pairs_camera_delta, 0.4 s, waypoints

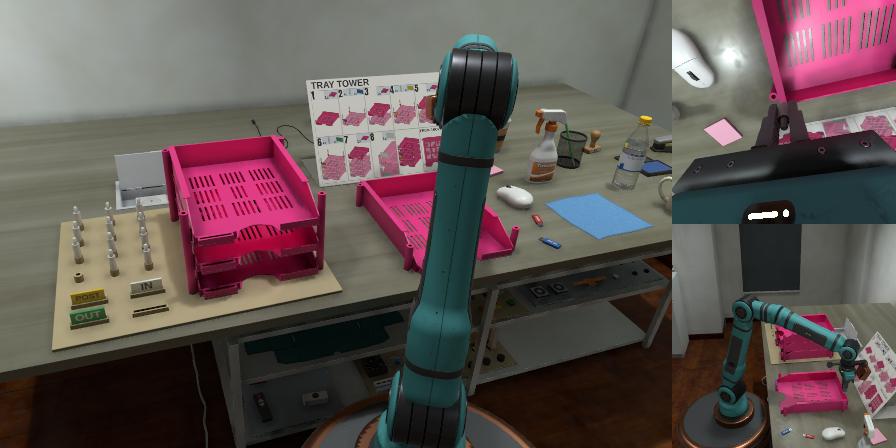R 310 -201 1502, -5 86 51, -94 13 -31, 14. Camera 734, 4 -85 -52

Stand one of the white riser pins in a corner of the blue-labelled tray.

position x=+18 y=+17 z=+22 rotation rx=+0.3 ry=+0.2 rz=-0.4 grip=-14
